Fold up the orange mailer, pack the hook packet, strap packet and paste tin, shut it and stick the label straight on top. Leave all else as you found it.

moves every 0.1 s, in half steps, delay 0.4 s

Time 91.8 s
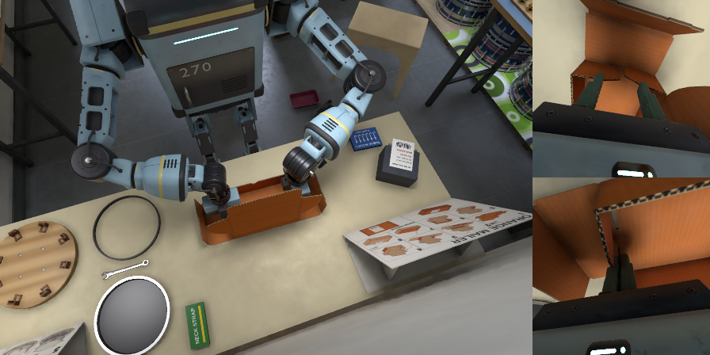C566 R465758325509596474596500529003e385686341 L519746344500600501529501404055e567681402

hold
R501500498
R499492497
R500466496506500501500
R500440496513500504500
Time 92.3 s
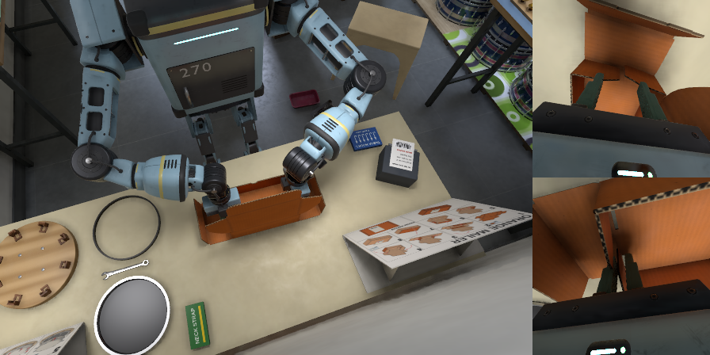C566 R465759325508596474596500529028e385686341 L519746343500600500529500404055e567681402

R503416495520500505500
R498408495524498505540e502448487
R480420490526498497540
R461444485527498487540
R446472482526498479540
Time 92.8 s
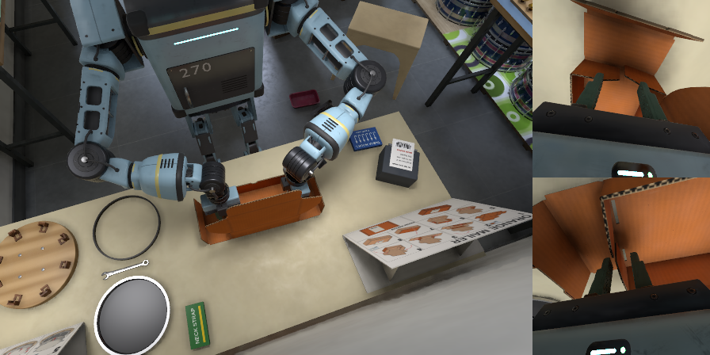C566 R464749325506598480596500530030e385681339 L519746343500600500529500404055e567681402

R449486481521498477540
R468496488513500484535
hold
hold
R502502496
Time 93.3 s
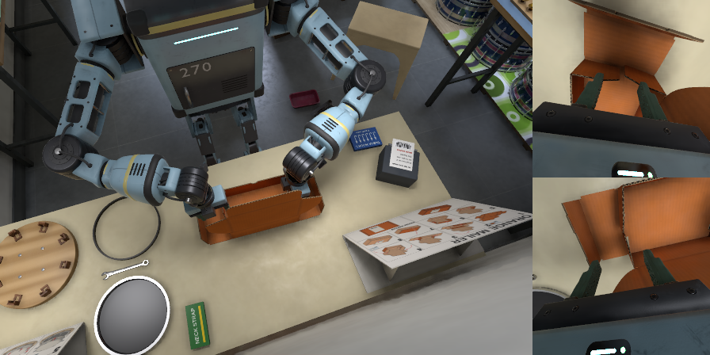C566 R455733322516599503594484530082e370675340 L519746343500600500529500404055e567681402

R500506496
R502526496501500498500
R504550497
R505572498502500496500
R510582498e511532505
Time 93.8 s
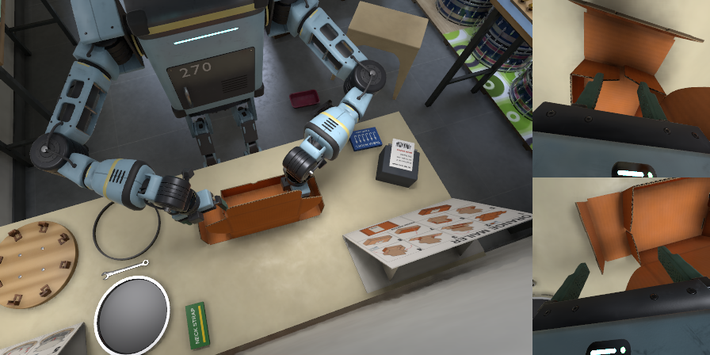C566 R453733321520598506593479529110e368676341 L519746343500600500529500404055e567681402

R513580500500500500500
R515570501499500502500
R511560501
R509550500
R511532501
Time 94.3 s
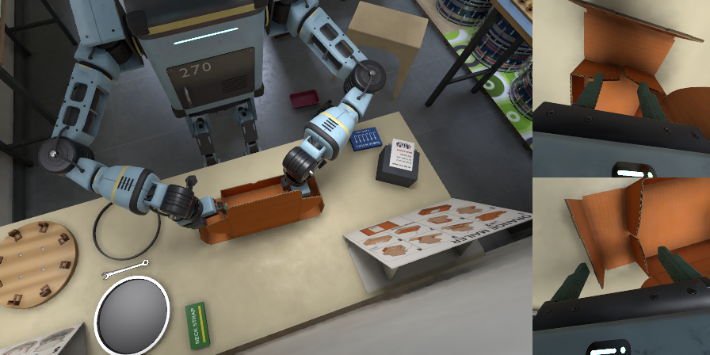C566 R454749321522597507593476529110e370684342 L519746343500600500529500404055e567681402

R516514504
R517500502498500499500
R513496502496500498500
R514488503497500496500
R516482504496500496500
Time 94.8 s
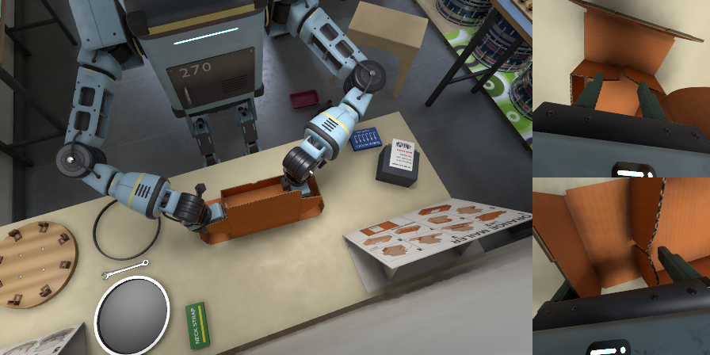C566 R457761322521597507593478529110e375689343 L519746343500600500529500404055e567681402

R520476505492502494500
R520472505487504491500
R527464509481504488500
R535460511478504487500
R546460516477506479500
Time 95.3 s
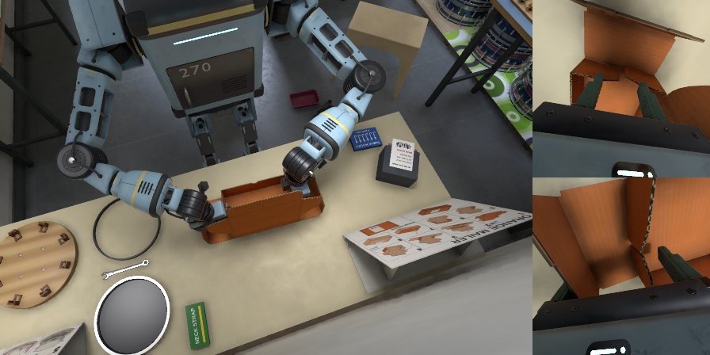C566 R458758322521598502593479529110e374688343 L519746343500600500529500404055e567681402

R550462516475506474500e490502502
R552468517477508470500
R549474513479510467500
R541482512484508465500
R528488507489506468472
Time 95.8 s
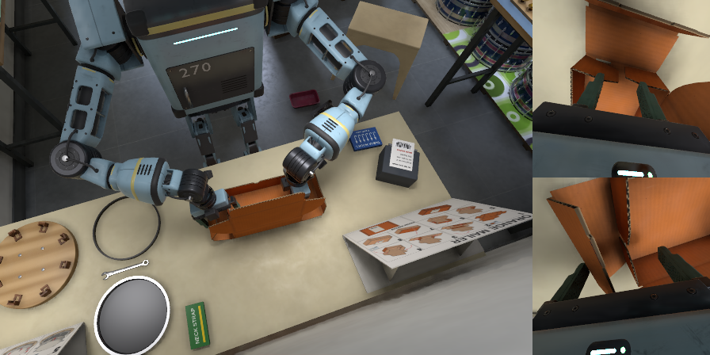C566 R465748324531593481592474528110e372686343 L519746343500600500529500404053e567681402

R509494500496504476500
R495500497501502485500
R487504494503500490500
R487506494504500493480
R486512493498500508500
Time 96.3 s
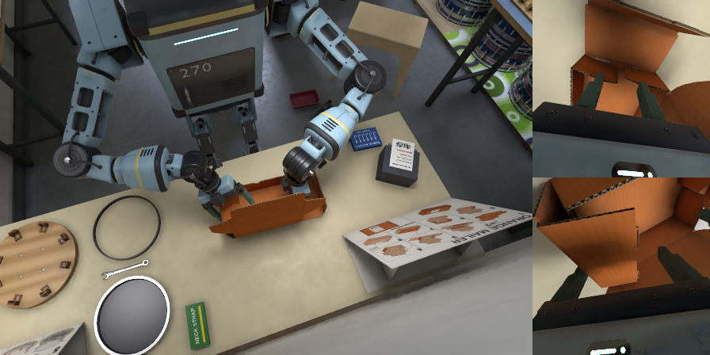C566 R475743328553577465584454527098e368693347 L519746343500600499529499404053e567681402

R487518494494500521500
R494514495496500518500
hold
hold
hold
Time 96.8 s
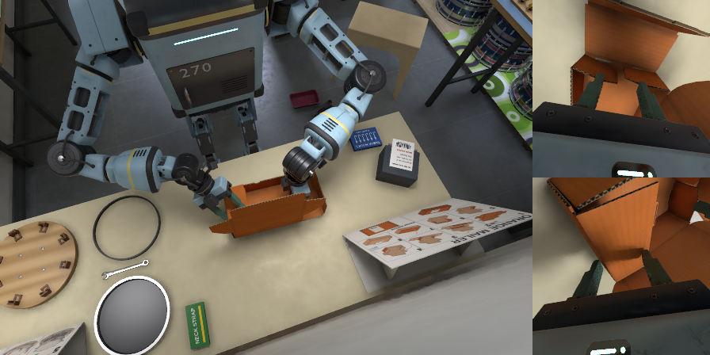C566 R471744326554576465584453527062e365693348 L519746343500600499529499404053e567681402

R501502498
hold
hold
R502502501
hold
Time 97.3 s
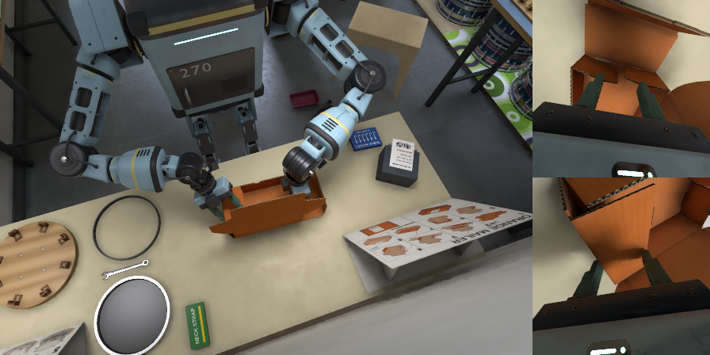C566 R470745326550579464586457527062e366693347 L519746343500600499529499404053e567681402

hold
R503502499
hold
R505502498499502502500
R512504499499506502500
R515508496497506510497e532500489
R513516496494504521500e546494485
R508524493492502530497
R504532491492500534500
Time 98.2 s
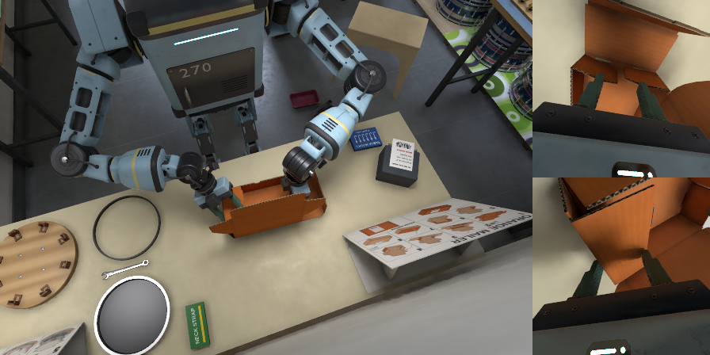C566 R471745326549579462587458526063e368694347 L519746343500600499529499404053e567681402

R500538487492500534486
R495540484495500529500
R494538486496500522490
R487532485496500518484
R485524486496500512478
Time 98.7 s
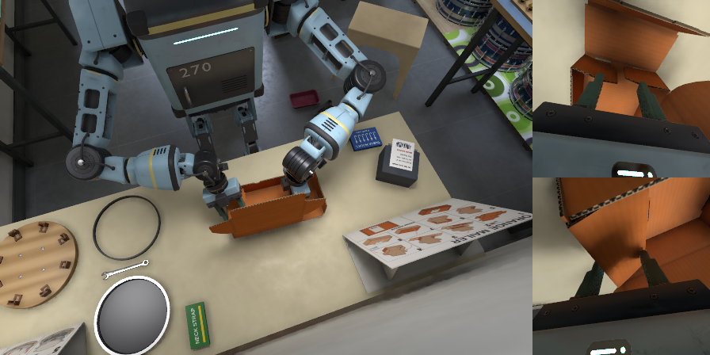C566 R473751325529585456595481526052e381693344 L519746343500600499529499404054e567681402

R482520487498500508500
R488518487
R490514488
hold
hold
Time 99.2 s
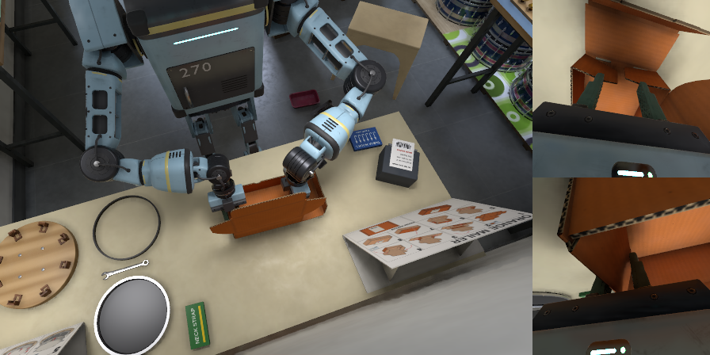C566 R470757323515587452596498527019e386694344 L519746343500600499529499404054e567681402

hold
hold
R493506492498502504497
hold
hold
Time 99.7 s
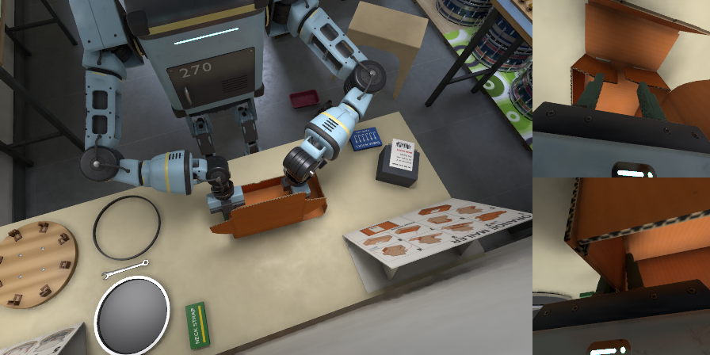C566 R469758322515587452596498527015e385694344 L519746343500600499529499404054e567681402

hold
hold
R494512495
R492520494501500503497e500500500
R492528494e499502502
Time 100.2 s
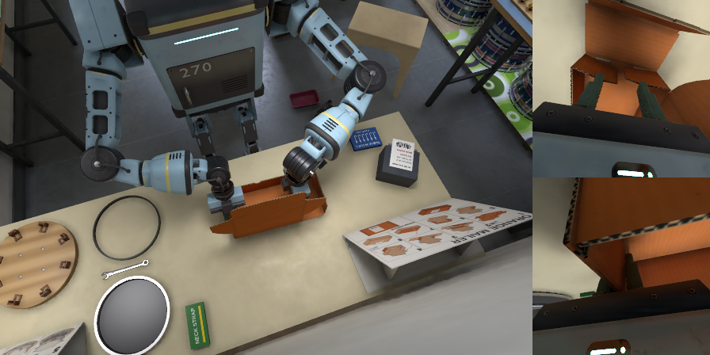C566 R469759322514587452596499527014e385694344 L519746343500600499529499404054e567681402

R490534493e498510504
R488544492e496516507
R485552490
R485550490
hold
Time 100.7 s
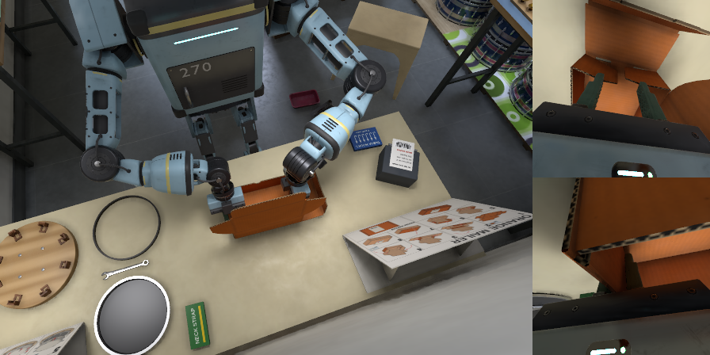C566 R469760322514587453596499527013e386694344 L519746343500600499529499404054e567681402

hold
hold
hold
R487544487
R485546486
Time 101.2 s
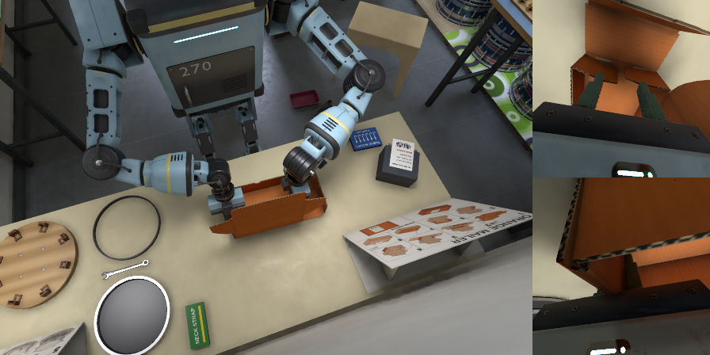C566 R469762322513588455596499526012e386694344 L519746343499600499529499404054e567681402

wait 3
R491524487489500499506
R495506488
R496494489
R498488490
hold
hold
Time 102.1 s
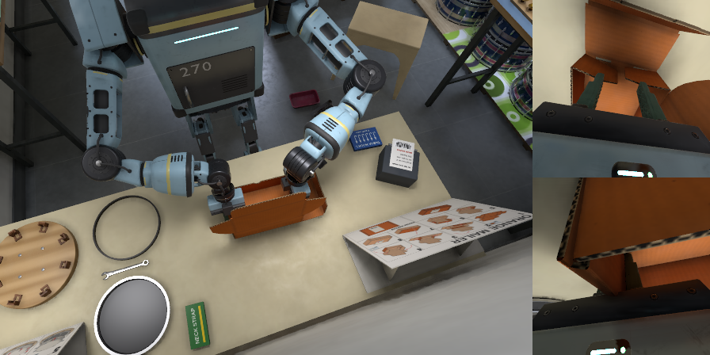C566 R469761322512589456596500526018e386694344 L519746343499600499529499404054e567681402

hold
hold
R500504500
hold
hold
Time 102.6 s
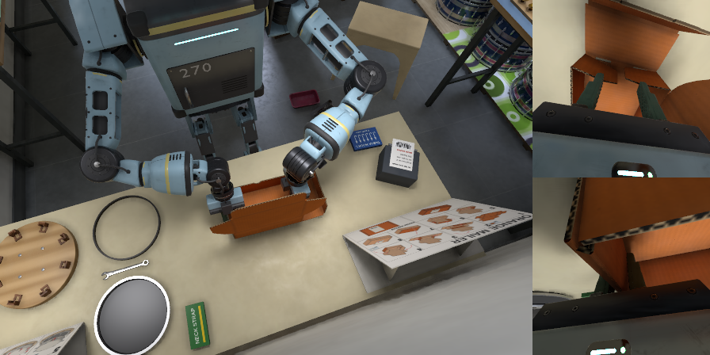C566 R468759321513587452596500526018e385694344 L519746343500600499529499404054e567681402

hold
R497506501502500501497
hold
R500506500502500501497
hold
R500504500500500500497
hold
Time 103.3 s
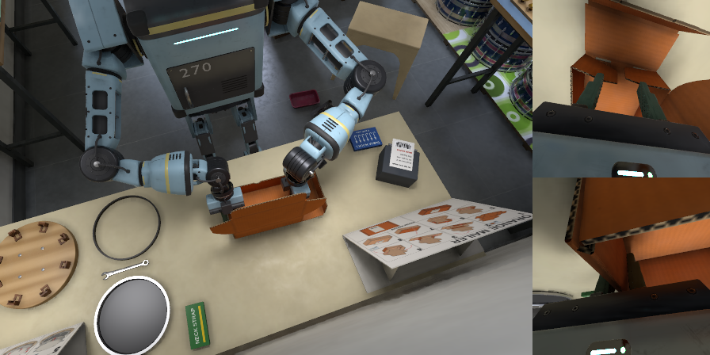C566 R468759321513587452596500526016e385694344 L519746343500600499529499404054e567680402

R498504499500500500497
hold
hold
hold
R496510498502500501500
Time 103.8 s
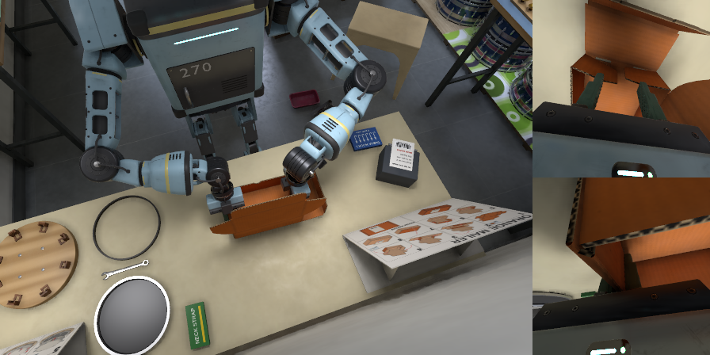C566 R469759321514586452596500527009e385694344 L519746343500600499529499404054e567680402

R495518497
R492528498
R490536497e498508504
R488546496
R487552496
R485554495
R485552495
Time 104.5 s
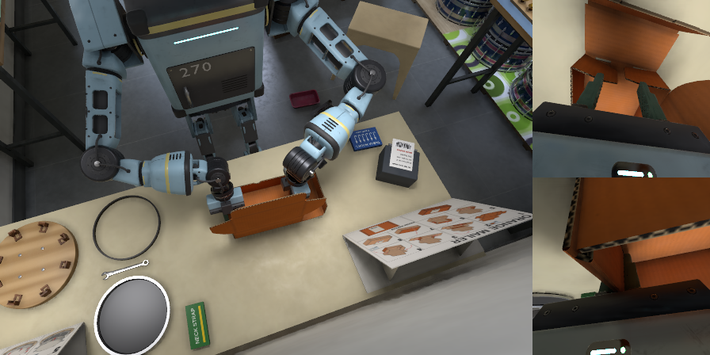C566 R469760321514586452597499526009e385694344 L519746343500600499529499404054e567680402

hold
hold
hold
R485548490
hold
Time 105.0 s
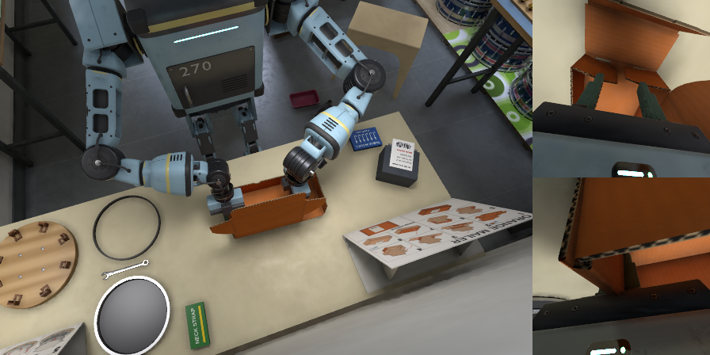C566 R468761322513588455597499526009e386694344 L519746343499600499529499404054e567681402

hold
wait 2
R489528490491498500509
R493510492
R496498491
R497492492
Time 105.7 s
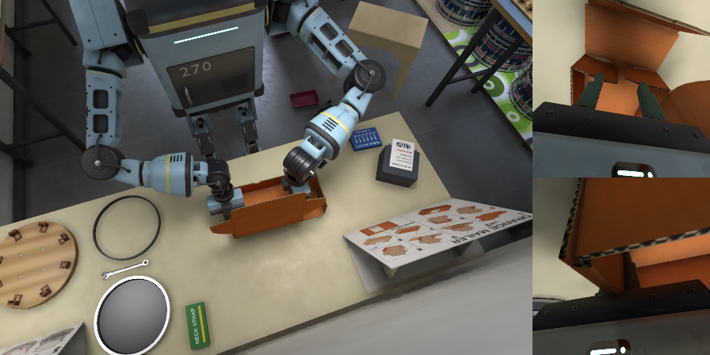C566 R468762322513589456597499526009e386694344 L519746343499600499529499404054e567681402

R498494495
hold
hold
hold
R500504500500500500497
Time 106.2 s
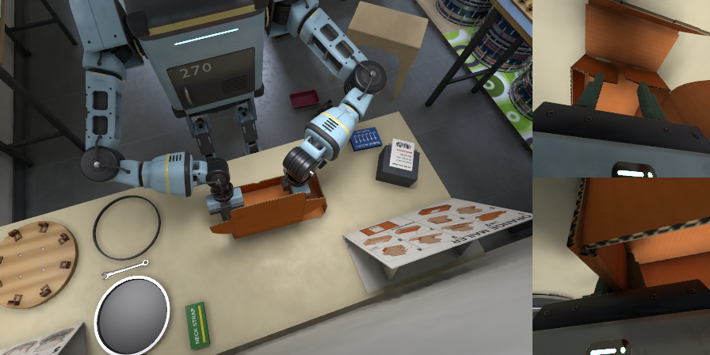C566 R468760321513588453596500526018e385694344 L519746343500600499529499404054e567681402

hold
R498506499502500501497
hold
R498506499502500501497
hold
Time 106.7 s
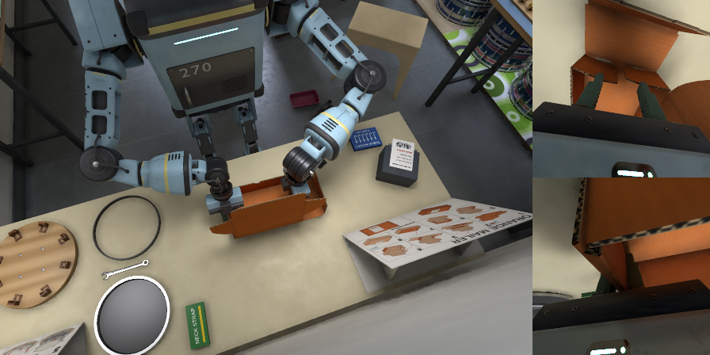C566 R468759321514587452596500527016e385694344 L519746343500600499529499404054e567680402

R496506498502500501497
hold
hold
hold
R496508498
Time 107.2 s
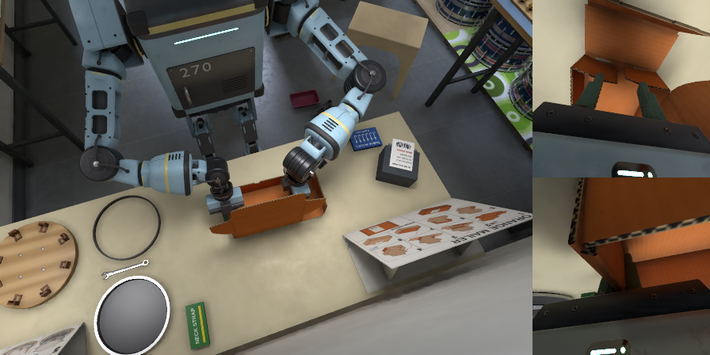C566 R468759322514587452596499527009e385694344 L519746343500600499529499404054e567680402

R496514498
R495522497
R493532496e499506502
R491540496
R489548495
R487554494
R487552494
hold
